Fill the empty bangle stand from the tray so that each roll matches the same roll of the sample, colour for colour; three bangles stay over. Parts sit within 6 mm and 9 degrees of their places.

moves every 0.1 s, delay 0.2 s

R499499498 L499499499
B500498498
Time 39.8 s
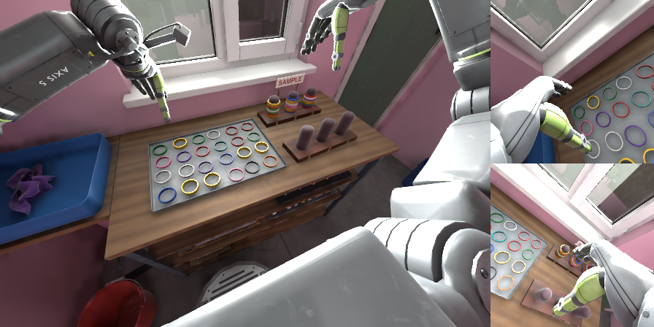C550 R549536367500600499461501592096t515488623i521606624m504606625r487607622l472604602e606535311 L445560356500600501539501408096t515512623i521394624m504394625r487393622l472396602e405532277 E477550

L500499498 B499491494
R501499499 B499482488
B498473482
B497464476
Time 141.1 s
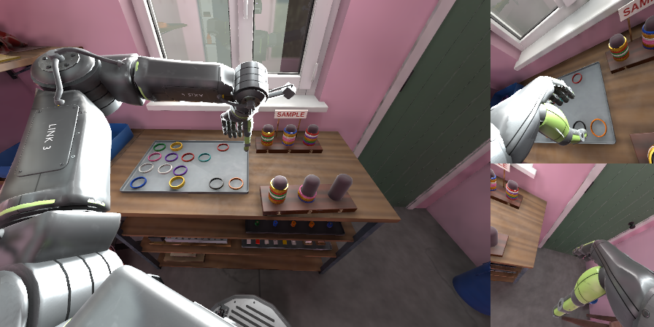C543 R632538292499600499538501592096t515488623i521606624m504606625r487607622l472604602e633537211 L496574360500600500535500406062t515492624i521415625m504415625r487415622l472411609e429523325 E523543

L447510518e460515482
L447511518500498500500e462519481
L447512518
L448515518501498501500
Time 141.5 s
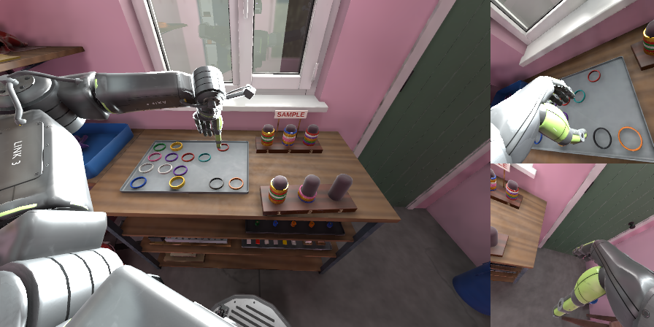C543 R632539292499600499538501592096t515488623i521606624m504606625r487607622l472604602e633537211 L471578369500600500537499407062t515492624i521415625m504415625r487415622l472411609e407532316 E523543

L448515518501498500500
L449516518
L449517517500499500500
L450519517501498501500
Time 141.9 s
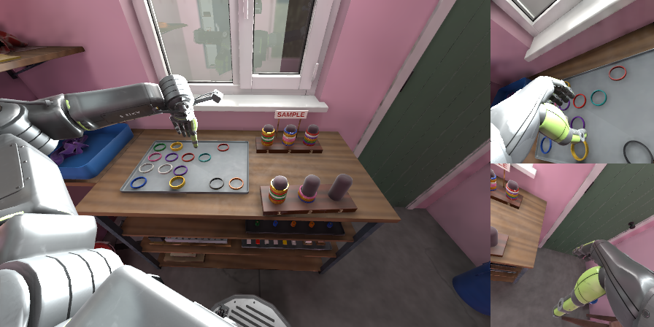C543 R632539292499600499538501592096t515488623i521606624m504606625r487607622l472604602e633537211 L449585377501600500539499408062t515492624i521415625m504415625r487415622l472411609e395541308 E523543

L451520517
L452522517501499500500
L452523516500498500500
L452526516
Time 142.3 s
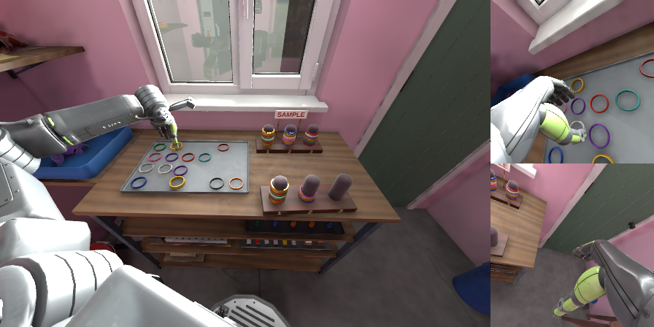C543 R632538292499600499538501592096t515488623i521606624m504606625r487607622l472604602e633537212 L430593384500600500541500409062t515492624i521415625m504415625r487415622l472411609e390546303 E523543

L455527516501499500500
L458529515
L461530513501499500500
L471525510e503500504
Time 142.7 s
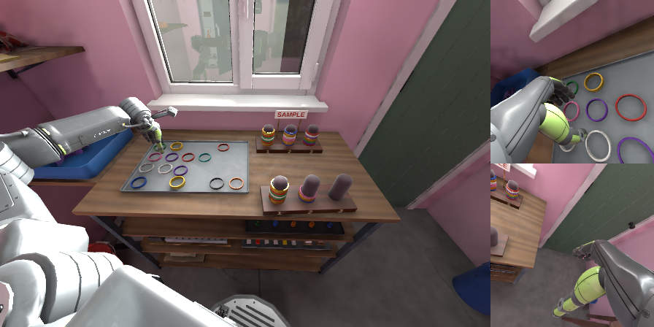C543 R632538292500600499538501592096t515488623i521606624m504606625r487607622l472604602e633537211 L407605392500600499542499409062t515492624i521415625m504415625r487415622l472411609e388550299 E523543

L483516506
L493507503
hold
hold
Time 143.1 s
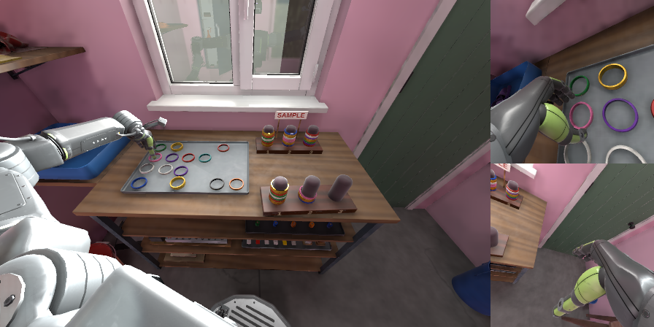C543 R632539292500600499538501592096t515488623i521606624m504606625r487607622l472604602e633538211 L396616396500600499543499410062t515492624i521415625m504415625r487415622l472411609e389551301 E523543

hold
hold
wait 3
L501499499
hold
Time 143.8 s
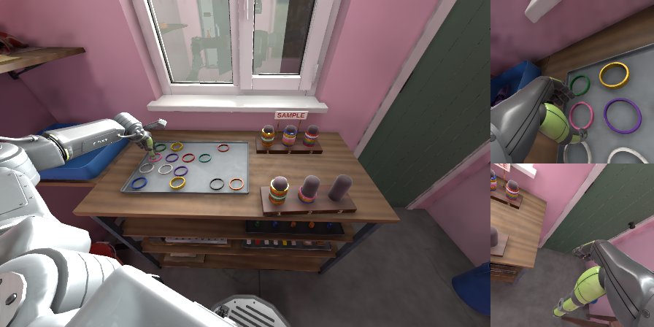C543 R632539292500600499538501592096t515488623i521606624m504606625r487607622l472604602e633538211 L396616396500600500543500410062t515492624i521415625m504415625r487415622l472411609e389551301 E523543

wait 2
L500505499
L499512498
L499514498
L499511499
L500505499
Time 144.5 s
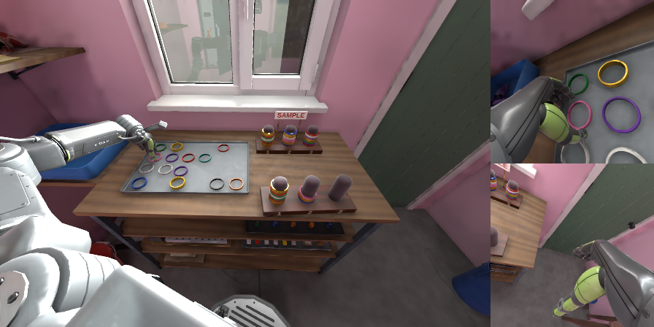C543 R632539292500600499538501592096t515488623i521606624m504606625r487607622l472604602e633538211 L396620396500600500543500410062t515492624i521415625m504415625r487415622l472411609e389552301 E523543

hold
hold
hold
Lt500495500i500506500m500505500r500505500l500503500
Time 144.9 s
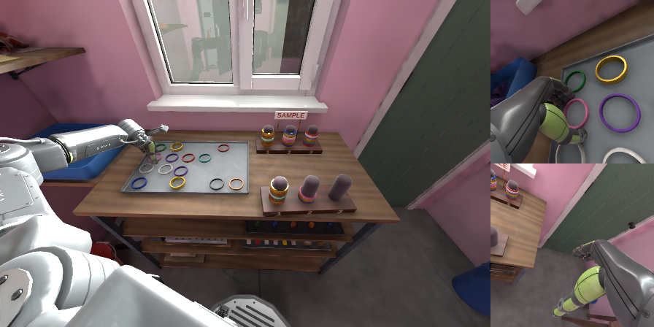C543 R632539292500600499538501592096t515488623i521606624m504606625r487607622l472604602e633538211 L396622396500600500543500410062t515492624i521415625m504414625r488415622l472411609e389552302 E523543

Ll500503500
L499499499t500495500r500505500l500503500
Lt499500500i500505500m500505500r500505500l499499499
Lt500499500i500501500m500500501l499501498
L501498499t500494500i500502500l499503498
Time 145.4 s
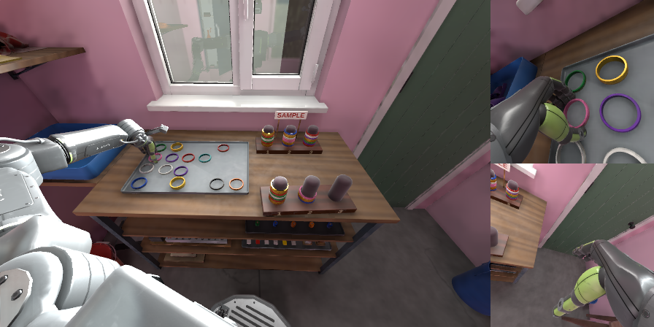C543 R632539292500600499538501592096t515488623i521606624m504606625r487607622l472604602e633538211 L396622396500600500543500410055t515489624i521418625m504419625r488420622l473418611e389552302 E523543

L505490497t501488499i500503500m501500500
L511481494t501487499i500505500m500502500l500502499
L525474487t501489499i500506500m500504499
L537472481t500489499i499509499m500506499r500502500l500502500
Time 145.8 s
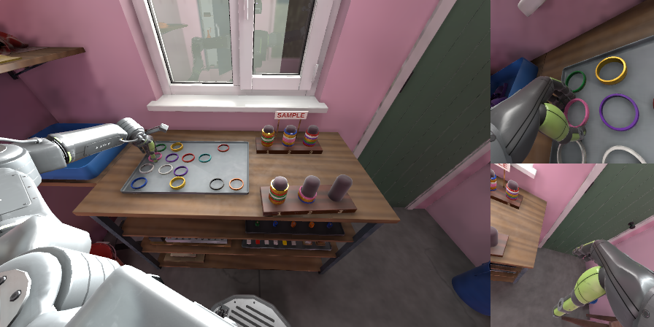C543 R632539292500600499538501592096t515488623i521606624m504606625r487607622l472604602e633538211 L397620395500600500543500410054t515487624i521418625m504418626r488423622l472421609e389552301 E523543

L544474477
L548478476
L550481476
L550483477499501500500
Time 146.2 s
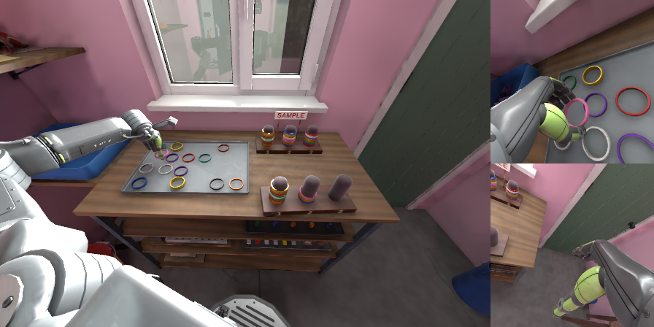C543 R632539292500600499538501592096t515488623i521606624m504606625r487607622l472604602e633538211 L416608386500600501543501410053t515487624i521419625m504419625r488425622l472423609e387551298 E523543

Re499500500 L550485477499502500500e509491512
L551486477e511489515
L550486477500502500500e514487517
L551488477
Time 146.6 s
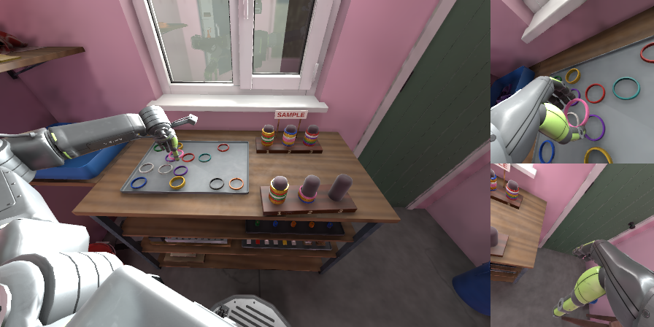C543 R632538292499600499538501592096t515488623i521606624m504606625r487607622l472604602e633537211 L437600376500600501542501409053t515487624i521419625m504419625r488425622l472423609e390547302 E523543

L551489478499502500500
L551490479
L551491479499502499500
L551491479e535483525
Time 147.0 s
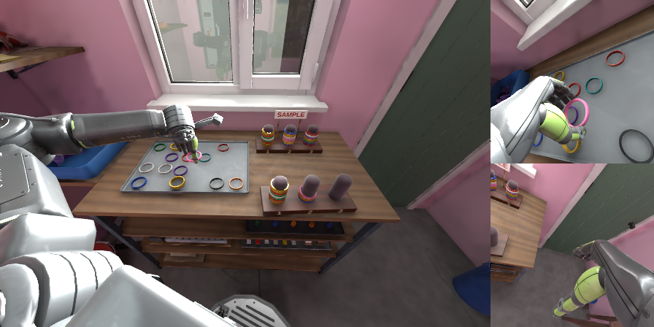C543 R632539292500600499538501592096t515488623i521606624m504606625r487607622l472604602e633537211 L456597368499600501540501408053t515487624i521419625m504419625r488425622l472423609e396543309 E523543

L552491480500502500500e540482525
L552492480500502500500e543485524
L551493480499502500500e546485521
L551493481499502500500
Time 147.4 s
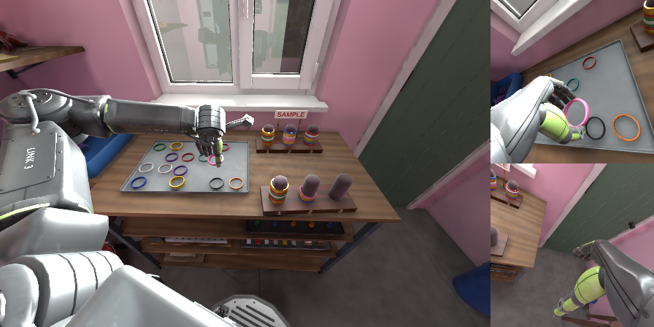C543 R632538292499600499538501592096t515488623i521606624m504606625r487607622l472604602e633537211 L481593359500600501537501407053t515487624i521419625m504419625r488425622l472423609e416535323 E523543

L552493482500502500500
L552494482500502500500
L552495483500502499500
L552496484500502499500
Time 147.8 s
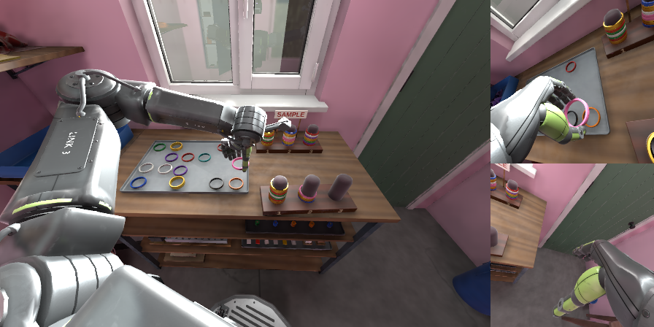C543 R632538292499600499538501592096t515488623i521606624m504606625r487607622l472604602e632537211 L504590351499600500534500406053t515487624i521419625m504419625r488425622l472423609e437530330 E523543

L552497485
L552497485500502500500
L553497486
L553497487
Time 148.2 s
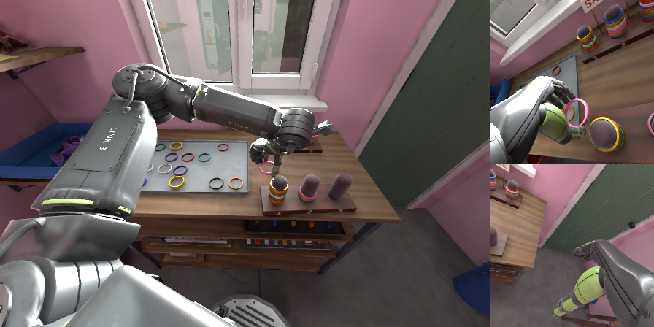C543 R632538292499600499538501592096t515488623i521606624m504606625r487607622l472604602e632537211 L524589345500600500533500405053t515487624i521419625m504419625r488425622l472423609e454529331 E523543

L551498488500501499500
L547499489
L536499492
L524499495
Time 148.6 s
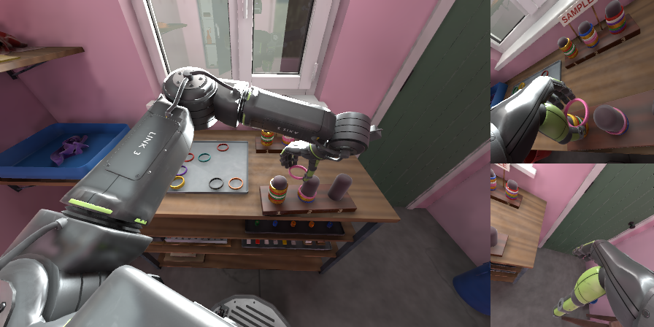C543 R632539292499600499538501592096t515488623i521606624m504606625r487607622l472604602e632537211 L549589340499600499531500405053t515487624i521419625m504419625r488425622l472423609e482530326 E523543

L511499498
hold
L498499500501500499500
hold
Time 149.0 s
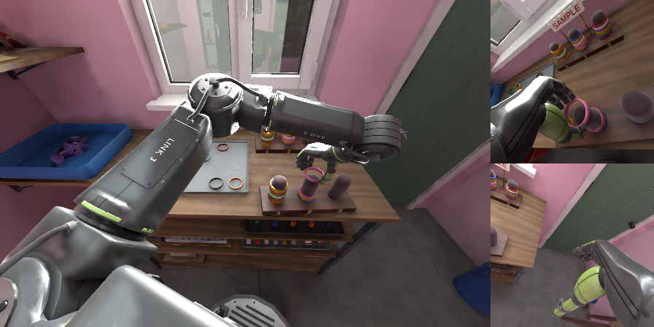C543 R632538292499600499538501592096t515488623i521606624m504606625r487607622l472604602e632537211 L556589339500600499531500405053t515487624i521419625m504419625r488425622l472423609e488531323 E523543

L499499499
hold
hold
L497499500
hold
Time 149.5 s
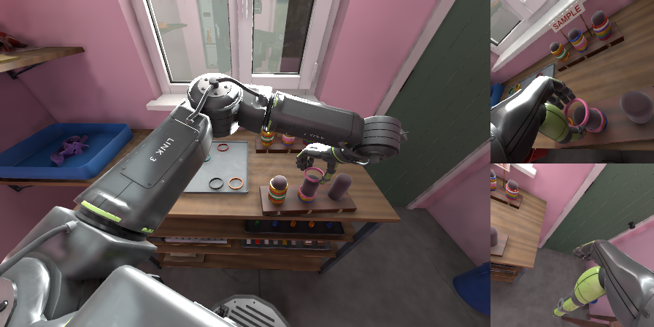C543 R632538292499600499538501592096t515488623i521606624m504606625r487607622l472604602e632537211 L556589338500600500531500405053t515487624i521419625m504419625r488425622l472423609e488531323 E523543

hold
L498499499
hold
hold
L500504499
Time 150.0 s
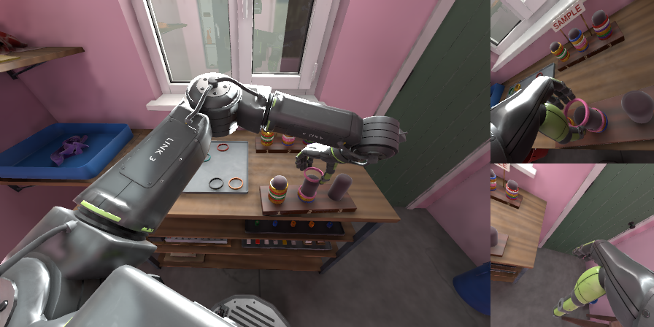C543 R632538292499600499538501592096t515488623i521606624m504606625r487607622l472604602e632537211 L556589338500600500531500405053t515487624i521419625m504419625r488425622l472423609e488531323 E523543

L500511498
L500522498
L499529499
L498531499e504521503
L499528499e502526504
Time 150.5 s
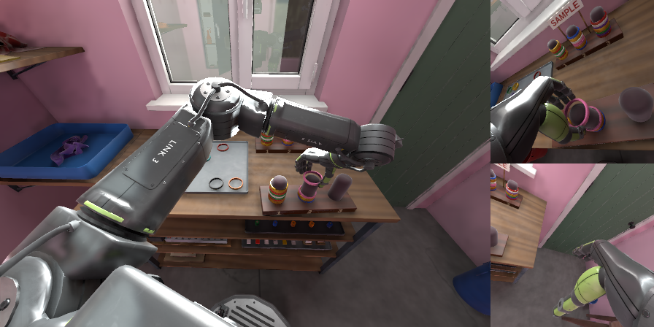C543 R632538292499600499538501592096t515488623i521606624m504606625r487607622l472604602e632537211 L556596338500600500531500405053t515487624i521419625m504419625r488425622l472423609e489536324 E523543

L499520499
L499512500
L499505499
Lt501488499i501507500
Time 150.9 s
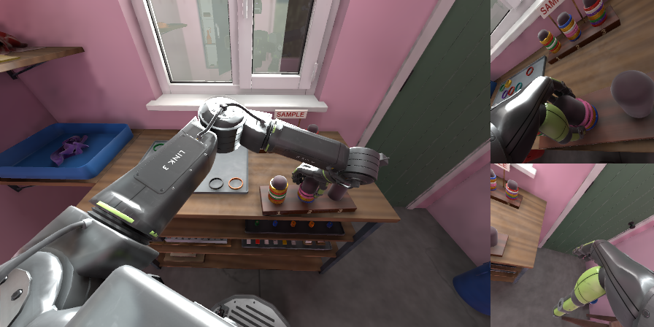C543 R632538292499600499538501592096t515488623i521606624m504606625r487607622l472604602e632537211 L556607338500600500531500405053t515487624i521419625m504419625r488425622l472423609e490543325 E523543

hold
hold
L499499500t500494500i499504500m500502500
Lt499500500i499500500m499500500
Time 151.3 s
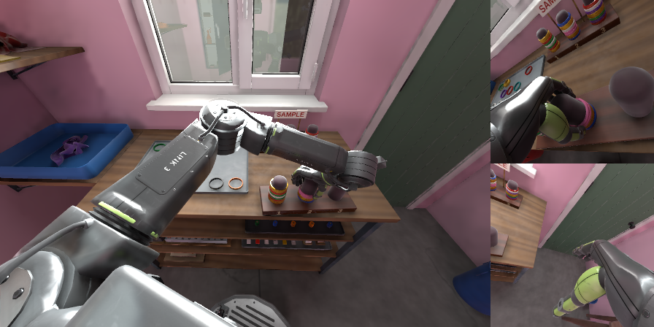C543 R632538292499600499538501592096t515488623i521606624m504606625r487607622l472604602e632537211 L556608338500600500531500405053t516487625i522419626m504419625r488425622l472423609e490543325 E523543

L499498500t500502500i499498500m500498500r500498500l500498500
L499496499t500504500i500496500m500496500r500495500l500495500
L498488499t500511500i500489500m501489500r500485500l500487500
L498478500i500491500m500491500r500486500l500486499
L497463501t500506500i500495500m500494500r500489500
L494452501
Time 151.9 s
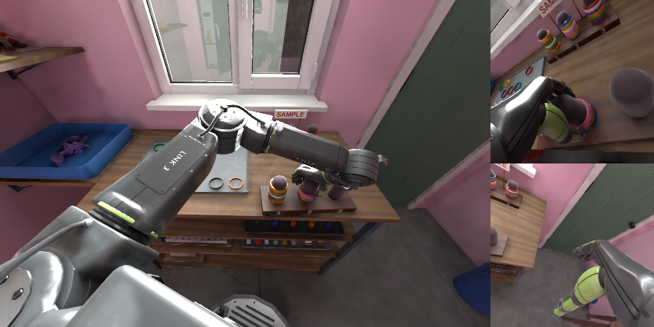C543 R632539292499600499538501592096t515488623i521606624m504606625r487607622l472604602e632537211 L556605338500600500531500405068t515494625i521411626m504412626r487415622l472413609e489541325 E523543

L483450504
L470457507e472466502
L458466510500501500500e461470505
L452475511e454485509
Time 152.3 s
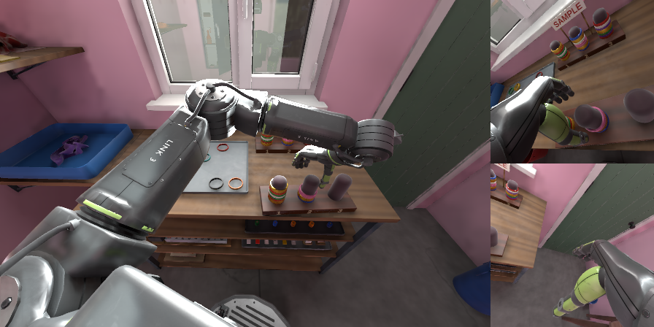C543 R632539292499600499538501592096t515488623i521606624m504606625r487607622l472604602e632537211 L553588339500600500531500405074t515498625i521409626m504409625r487408622l472407608e485532325 E523543

L449483512499502500500e450496510
L447488513499502501500e448498507
L446492513500502501500
L446495512500502500500
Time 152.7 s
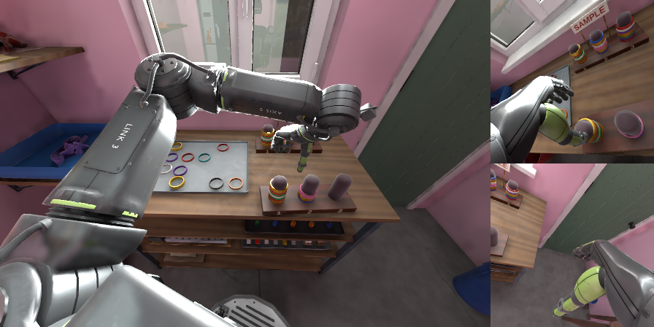C543 R632538292499600499538501592096t515488623i521606624m504606625r487607622l472604602e632537211 L534577344501600500529500404074t515498625i521409626m504409625r487408622l472407608e465524329 E523543

L446499512499502500500
L446501513499502501500
L447503513500503500500
L446504513500503500500
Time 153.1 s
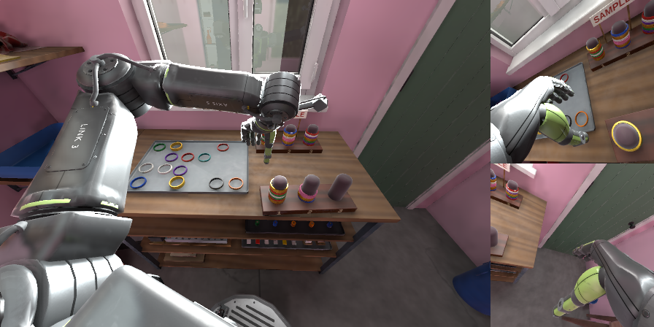C543 R632538292499600499538501592096t515488623i521606624m504606625r487607622l472604602e632537211 L511575349500600500526500403074t515498625i521409626m504409625r487408622l472407608e441525329 E523543

L446505512500503500500
L446507512500503500500
L447509512500503500500
L447510513500502500500
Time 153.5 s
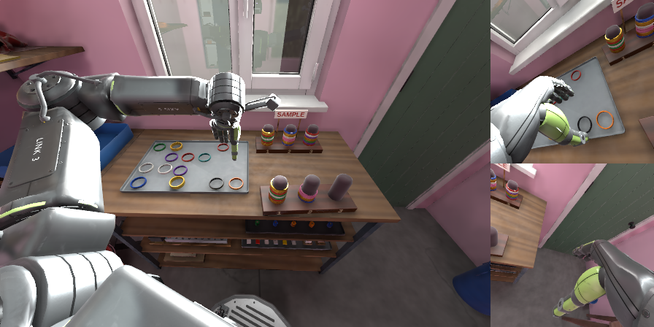C543 R632538292499600499538501592096t515488623i521606624m504606625r487607622l472604602e632537211 L486577355500600500521500402074t515498625i521409626m504409625r487408622l472407608e412534320 E523543

L447510513500502500500
L448511512500503500500
L448513511501503500500
L449514512501502500500
